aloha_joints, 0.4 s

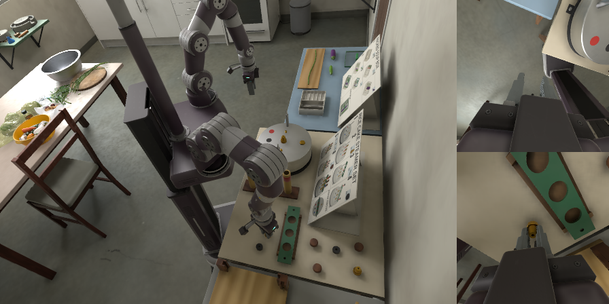R joints 54 45 40 115 0 -20 -87, 186 -361 44, 0 0 -100, 56 -83 0, 18. L joints 27 14 21 130 1 14 -46, 291 303 228, 0 0 -100, -32 -95 0, 36. Torso joints 821. Base. Camera 181 -862 1116, -6 67 -74, 97 -15 -21
[0.468, 0.252, 0.371, 2.278, 0.014, 0.244, -0.802, 0.38, 0.941, 0.794, 0.693, 2.010, -0.008, -0.353, -1.526, 0.19, 0.821, 0.000, 0.000, 0.000]

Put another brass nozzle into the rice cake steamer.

[0.469, 0.253, 0.371, 2.277, 0.016, 0.244, -0.804, 0.38, 0.700, 0.570, 0.656, 2.203, 0.005, -0.286, -1.679, 0.00, 0.821, 0.000, 0.000, 0.000]
